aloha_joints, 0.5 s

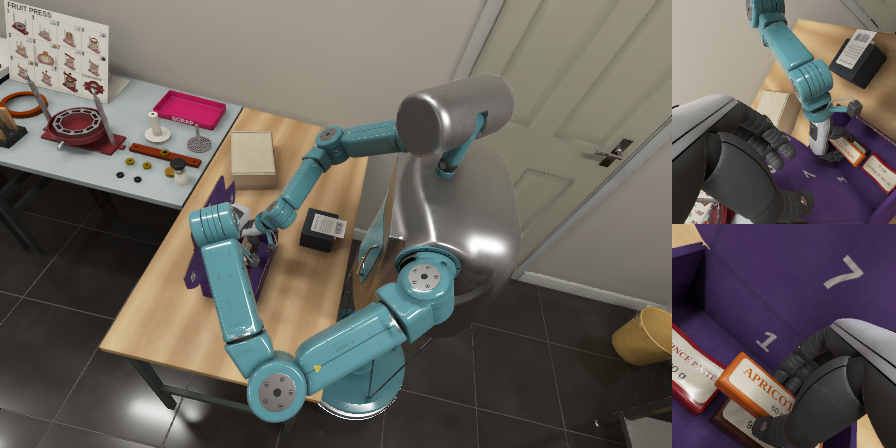R joints 60 17 -91 88 20 -71 85, 490 -30 66, 0 0 -100, 100 0 0, 34, tips 15 20 125, 22 69 126, 4 69 125. L joints 71 44 -47 108 94 -82 -43, 458 140 363, 26 -3 -97, 9 100 0, 35, tips 15 -22 124, 22 -72 125, 4 -72 125. Torso joints 380. Base. Camera 247 605 1070, -2 -63 -77, -97 -18 16
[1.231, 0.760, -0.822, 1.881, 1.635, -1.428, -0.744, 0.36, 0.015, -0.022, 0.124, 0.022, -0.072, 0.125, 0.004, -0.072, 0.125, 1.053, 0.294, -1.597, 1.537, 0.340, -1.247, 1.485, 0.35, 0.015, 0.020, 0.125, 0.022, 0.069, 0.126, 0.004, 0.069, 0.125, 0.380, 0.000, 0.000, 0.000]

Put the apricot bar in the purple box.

[1.234, 0.759, -0.821, 1.881, 1.636, -1.430, -0.743, 0.36, 0.015, -0.022, 0.125, 0.022, -0.072, 0.126, 0.004, -0.071, 0.125, 1.022, 0.298, -1.636, 1.467, 0.302, -1.163, 1.514, 0.20, 0.016, 0.029, 0.123, 0.021, 0.062, 0.125, 0.004, 0.066, 0.124, 0.378, 0.000, 0.000, 0.000]
